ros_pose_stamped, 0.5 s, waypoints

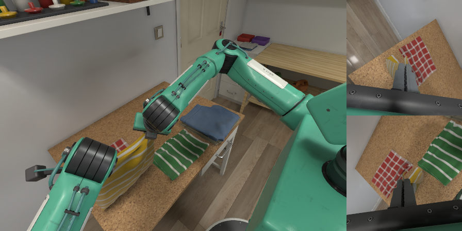R 545 55 1118, 58 -17 -80, -67 -65 -35, 3. L 556 298 1121, 59 13 -80, 63 -69 35, 2. Base. Camera 188 306 1555, 50 -56 -66, -77 -64 -4
right_pose: {position: {x: 0.5445, y: 0.0548, z: 1.1176}, orientation: {x: -0.853, y: 0.412, z: -0.315, w: 0.052}}
right_gripper: {position: 0.0025}
left_pose: {position: {x: 0.5560, y: 0.2976, z: 1.1208}, orientation: {x: 0.866, y: 0.387, z: 0.310, w: 0.064}}
left_gripper: {position: 0.0021}
base: {forward: 0.0000, left: 0.0000, turn_left: 0.000}

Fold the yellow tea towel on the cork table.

right_pose: {position: {x: 0.4879, y: 0.0552, z: 1.0724}, orientation: {x: -0.877, y: 0.419, z: -0.234, w: 0.012}}
right_gripper: {position: 0.0006}
left_pose: {position: {x: 0.4999, y: 0.3023, z: 1.0760}, orientation: {x: 0.891, y: 0.390, z: 0.233, w: 0.021}}
left_gripper: {position: 0.0005}
